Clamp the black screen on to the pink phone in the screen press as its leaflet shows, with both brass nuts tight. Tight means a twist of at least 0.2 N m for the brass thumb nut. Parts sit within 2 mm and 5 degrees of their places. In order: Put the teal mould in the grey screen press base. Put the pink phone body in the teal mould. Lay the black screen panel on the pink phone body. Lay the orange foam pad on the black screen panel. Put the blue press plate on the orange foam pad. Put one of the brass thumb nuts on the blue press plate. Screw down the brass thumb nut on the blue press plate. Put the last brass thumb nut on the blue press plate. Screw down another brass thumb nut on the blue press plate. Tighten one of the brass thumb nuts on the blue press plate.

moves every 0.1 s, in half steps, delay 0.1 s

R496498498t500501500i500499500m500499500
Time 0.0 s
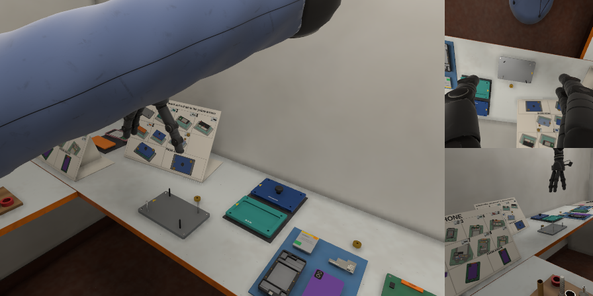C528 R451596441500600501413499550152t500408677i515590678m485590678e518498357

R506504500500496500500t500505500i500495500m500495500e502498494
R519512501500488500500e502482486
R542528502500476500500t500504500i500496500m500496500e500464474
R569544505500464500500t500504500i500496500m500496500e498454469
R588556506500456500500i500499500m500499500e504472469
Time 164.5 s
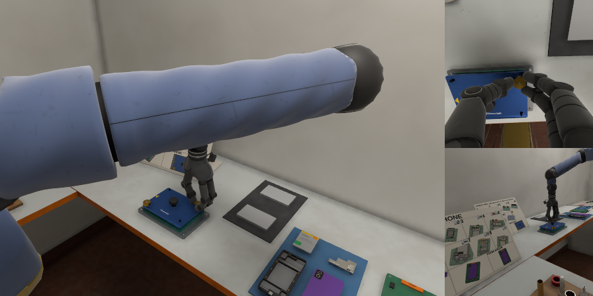C528 R482659451500600500568500426013t500480676i515516678m485515678e551533379

R500496500500598500500
R500498500500598500500m500492497
R500498500501598498500e502516496
R501496498501598498500
R499496497500596500500
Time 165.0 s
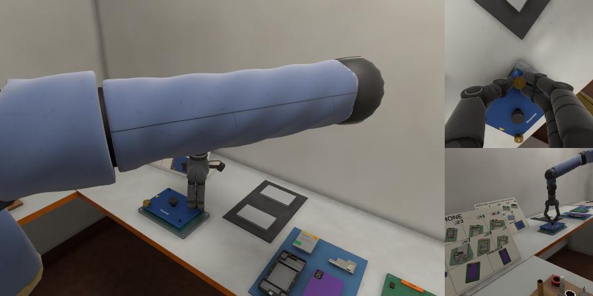C528 R482659452500600500484500401013t500480677i515516678m485515678e551537378

R499498497500596500500
R499498497500598500500
R500498496500598500500
R500496496498598499500e503504499
R500498496499598497500
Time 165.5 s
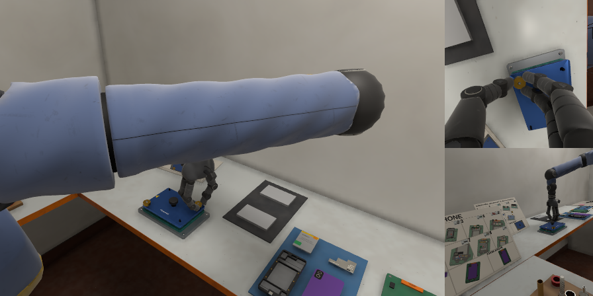C528 R483659452499600501413500451013t500480677i515516678m485515678e552542376

R498498495501598498500
R498496495500596500500e503514493
R498498495500596500500
R498498495500598500500e503510493
R496498494500598500500
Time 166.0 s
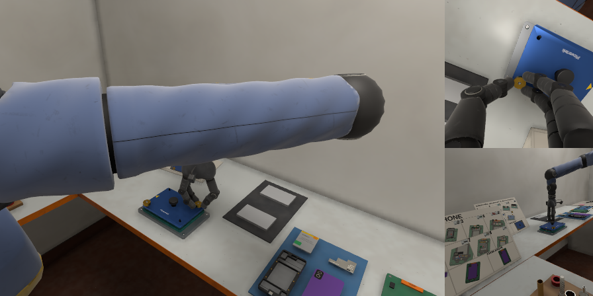C528 R483660451500600500407500537013t500480677i515516678m485515678e553544375

R495498496500598500500
R495498496500596500500e502512496
R495498496498596499500
R495498496498596499500
R494498498500598500500
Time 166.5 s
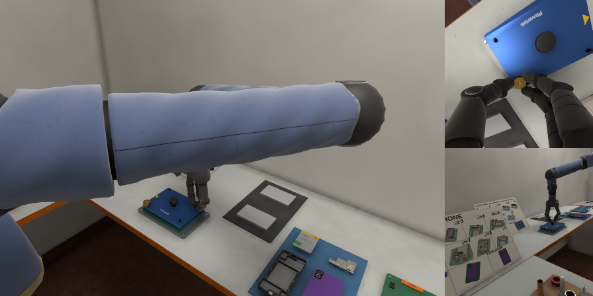C528 R483659451500600500472499596013t500480676i515516678m485515678e553547374

R494498498501590498500t500507497i500493497m500494498e502508494
R494498498501554498500t500502499i500498499m500498499
Rt500499500i500501500m500501500
Rt500498500i500502500m500502500
Rt500496500i500503500m500503500
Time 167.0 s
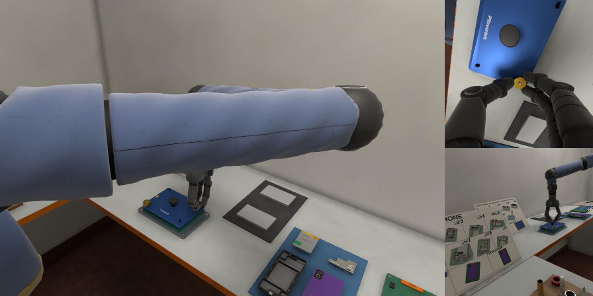C528 R482660451500600501531499595015t500479676i515517678m485516678e553548374

Rt500495500i500505500m500505500
Rt500491500i500510500m500510500
Rt500491500i500510500m500511500
Rt500493500i500509500
Rm500502500
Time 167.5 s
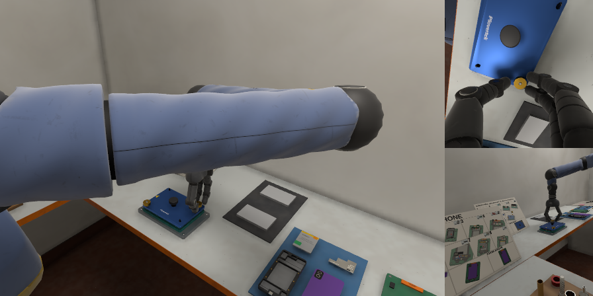C528 R482660451500600501530499595032t500471676i515526678m485525678e553549374

R498496499500492500500t500503500i500501500m500499500
R498494499500456500500t500505499i500497499m500496499
R498490499500420500500t500509498i500492499m500493498
R498490499498404499500t500511497i500489498m500491498e500490500
R498490499498402499500t500499501i500501501m500501501e502484501
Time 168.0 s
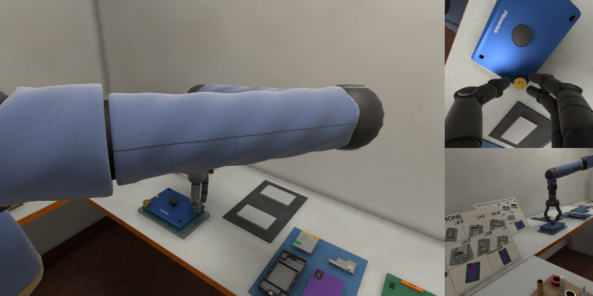C528 R482659451500600501501499600031t500472676i515527677m485526677e553548374

R498494499500402500500t500496502i500503501
R498498499500402500500
R500492500500402500500e500486500
R498496499498402499500m500501500
R497496501500402500500
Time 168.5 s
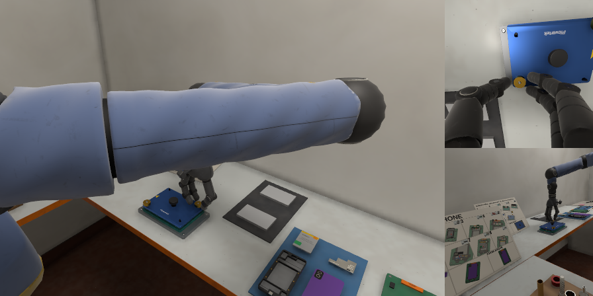C528 R483658451500600501422500562031t500472677i515526678m485526678e553544375

R497500501500402500500e501492503
R500498500500402500500
R498496499500402500500
R498496499500402500500e500486500
R497498501500402500500
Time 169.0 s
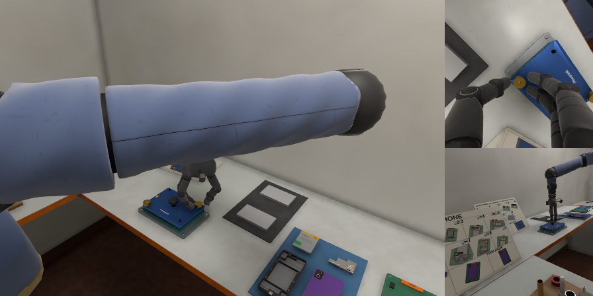C528 R483658451500600501403500477031t500472677i515526678m485526678e552541376

R496498500500402500500
R496498498498402499500e498492504
R496496498500402500500
R496496500500402500500e499486502
R496496500500402500500
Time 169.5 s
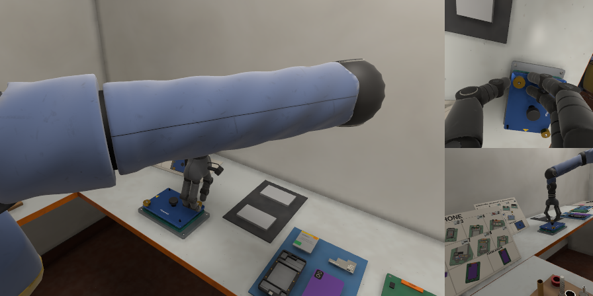C528 R483658451500600500458500409031t500472677i515526678m485526678e552538377

R496496500500402500500
R496498498500402500500e497490503
R496500498500402500500
R496502498500402500500
R496502498500402500500e499488502
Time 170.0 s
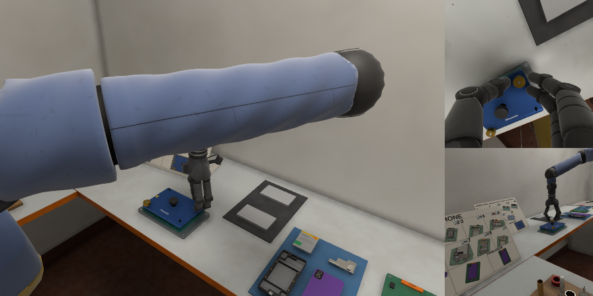C528 R482658451500600500546500411031t500472677i515526678m485526678e551534379

R497504497500406500500
R498502499500436500500
R498500499500472500500
hold
hold
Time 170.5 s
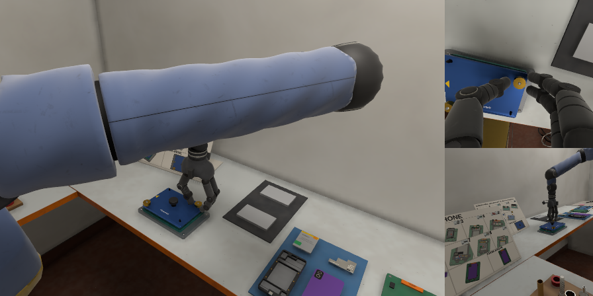C528 R482659451500600500591500458031t500472677i515526678m485526678e550532380

hold
R496498498t500503500i500498500m500497500
Rt500505500i500496500m500495500
Rt500505500m500495500
Rt500505500i500496500m500495500
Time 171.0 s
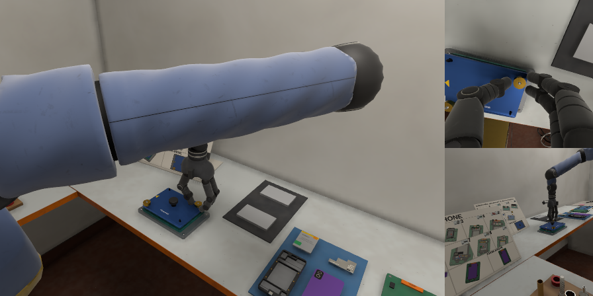C528 R482659451500600500591500458026t500475677i515524678m485523678e550532380

Rt500505500i500496500m500495500
Rt500505500i500496500m500495500
Rt500500499i500496500m500495500
Rt500499500i500496501m500494500
R499498497500502500500i500495500m500499499
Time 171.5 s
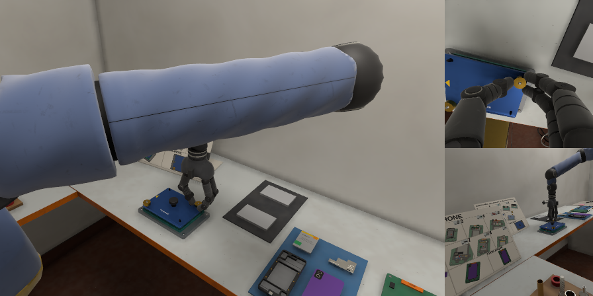C528 R482659451500600500591500458017t500478677i515519678m485517679e550532380

R498498499500532500500t500503499i500500499m500499499
R497498501500572500500t500509497i500498498m500496498
R497498501500594500500t500513495i500495497m500492497e502516496
R498498499501598498500t500513495i500493497m500491497
R498498499501596498500t500511496
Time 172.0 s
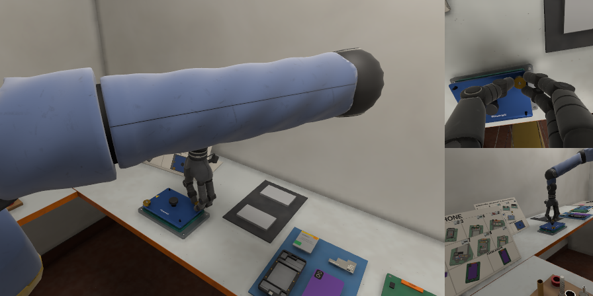C528 R482660451500600500557500418014t500480676i515517677m485516678e551534379

R501498498500598500500e503518493
R501498498500598500500
R501498498500598500500
R499498497501598498500
R499498497499598497500e503510499
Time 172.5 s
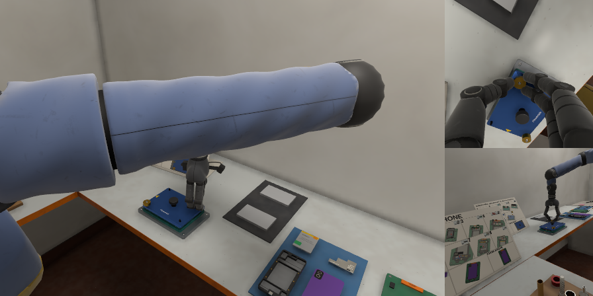C528 R482660452499600501471501404013t500480676i515517677m485515678e552538377

R499496497498598499500
R500498496500598500500
R500498496500598500500e506512492
R500498496500598500500
R498498495499598497500
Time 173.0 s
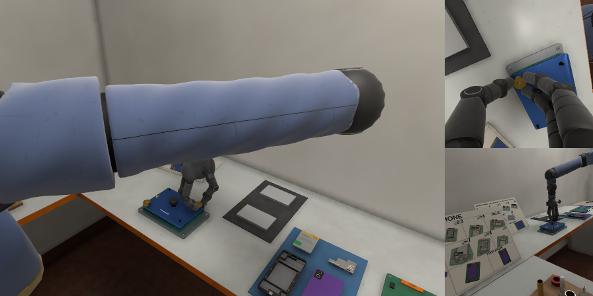C528 R483660452499600501407500463013t500480676i515517677m485515678e552541376

R498498495499598497500
R498498495500598500500e503512493
R498498495500598500500
R496498494500596500500
R496498494500598500500e502512494
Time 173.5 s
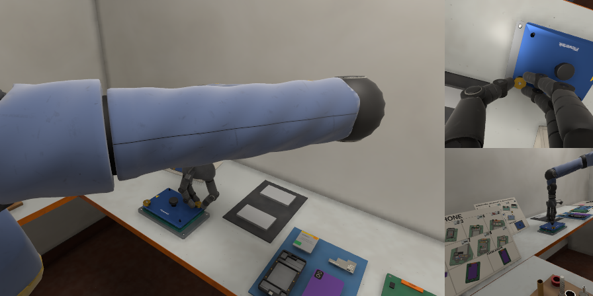C528 R483660451500600501413500550013t500480676i515517677m485515678e553544375

R495498496500598500500
R495498496498598499500
R495498496498596499500
R494498498500598500500e498512499
R494498498500598500500
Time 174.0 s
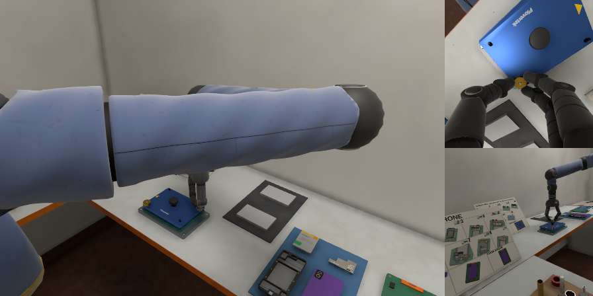C528 R483660451500600500485500599013t500481676i515518677m485516678e553548374

R494498498500598500500
R494498498500580500500t500506498i500496499m500495499
R496498498500542500500t500501500i500499500m500499500
R496498498t500498500i500501500m500501500
Rt500497500i500503500m500503500
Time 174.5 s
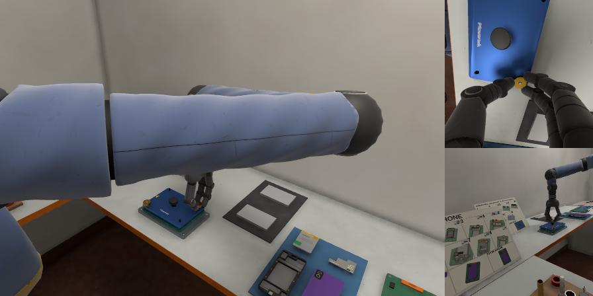C528 R482660451500600500548500588014t500480676i515518678m485516678e553551374

Rt500496500i500504500m500504500
Rt500493500i500507500m500510500
Rt500492500i500508500m500511500
Rt500492500m500511500
Ri500505500m500505500
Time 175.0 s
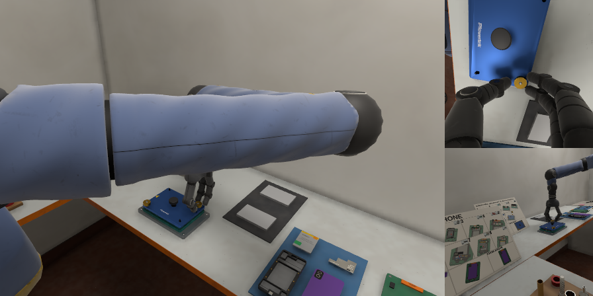C528 R482660450500600500547500588031t500472676i515526677m485526678e553551374

Rt500498501i500502501m500500501
Rt500503500i500498500m500496500
Rt500509499i500493499m500493499
Rt500512496i500491497m500491497
Rt500500501i500500501m500501500
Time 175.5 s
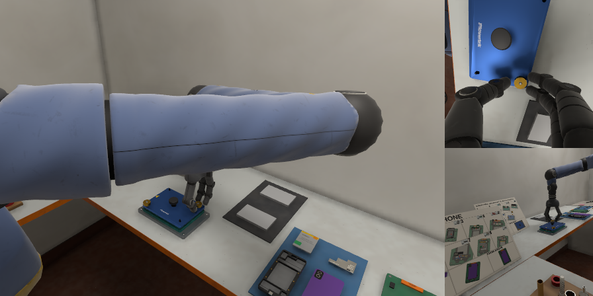C528 R482660451500600500547500588028t500475676i515526677m485524678e553551374

R496496498500482500500e499494502
R498492499500446500500t500493503i500504502
R498490499500416500500i500503501
R500490500500404500500e500488500
R498492499500404500500e499484502
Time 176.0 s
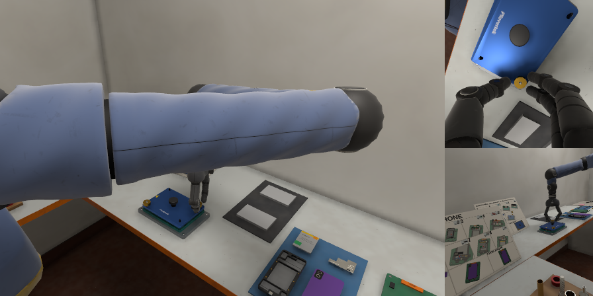C528 R482659451500600500505500600031t500472677i515526678m485526678e553549374

R498494499500404500500e499488502
R498496499500404500500
R500496500500404500500t500500499e500492500
R500496500500402500500
R497498501500404500500
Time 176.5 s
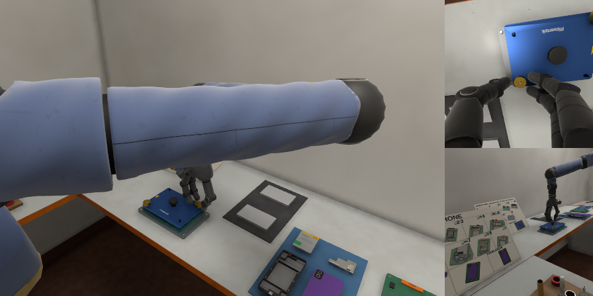C528 R483658451500600500426500567032t500472677i515527678m485526678e553545375

R498498499500404500500e500490504
R497496501500404500500
R497494501500402500500
R497494501500404500500e499486502
R496498498500404500500
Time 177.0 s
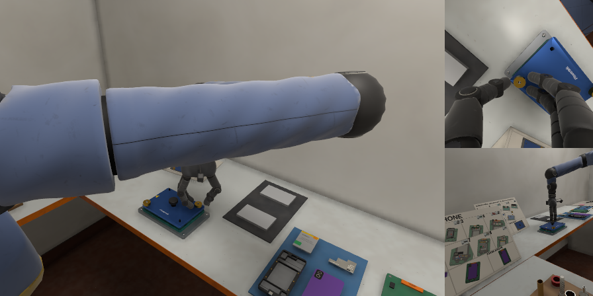C528 R483658451500600500401500484032t500472676i515527678m485526678e553543375

R496498500500404500500
R496500498500404500500e500492500
R497496501500404500500
R498496499500404500500
R496496498500404500500e500488500
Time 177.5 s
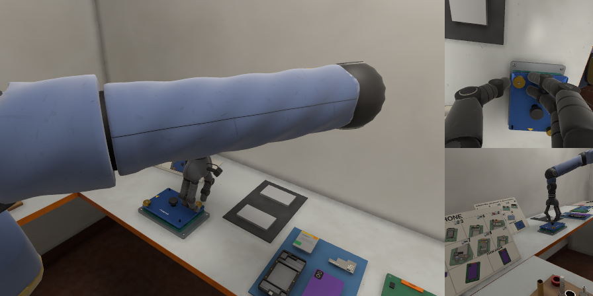C528 R483658451500600500450500413032t500472676i515527678m485526678e552539377

R496498498500404500500
R496498500500404500500
R496500498500404500500e496490505
R496502498500404500500
R496504498500402500500
